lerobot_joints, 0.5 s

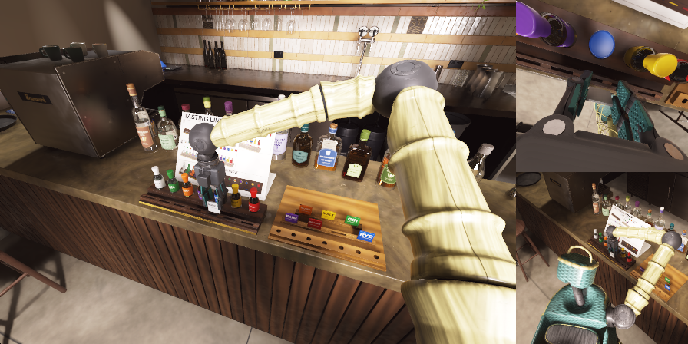R joints 115 28 62 105 108 71 -78, 707 -33 97, -1 -1 -100, -57 -82 1, 43. Torso joints 674. Base. Head -16 36. Camera 134 -24 618, 78 -22 -59, -27 -96 0
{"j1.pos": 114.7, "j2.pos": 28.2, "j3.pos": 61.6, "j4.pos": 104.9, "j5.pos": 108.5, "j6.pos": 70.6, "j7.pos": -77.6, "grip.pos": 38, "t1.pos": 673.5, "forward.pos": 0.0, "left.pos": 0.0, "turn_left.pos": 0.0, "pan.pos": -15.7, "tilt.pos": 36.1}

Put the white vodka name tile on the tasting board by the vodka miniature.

{"j1.pos": 110.1, "j2.pos": 15.4, "j3.pos": 64.7, "j4.pos": 87.6, "j5.pos": 111.3, "j6.pos": 72.5, "j7.pos": -81.0, "grip.pos": 29, "t1.pos": 673.5, "forward.pos": 0.1, "left.pos": 0.0, "turn_left.pos": 0.0, "pan.pos": -15.7, "tilt.pos": 36.1}
